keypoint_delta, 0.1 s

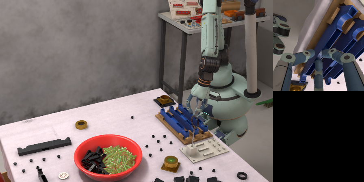R 291 1007 1628, -21 97 -10, -87 -23 -43, 19, tips 0 -18 147, 14 9 146, -14 9 146. Base. Camera 1068, 1 48 88, 100 -1 0

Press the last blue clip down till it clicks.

R500513500504501502496499498i502500502m498500501 B500500500
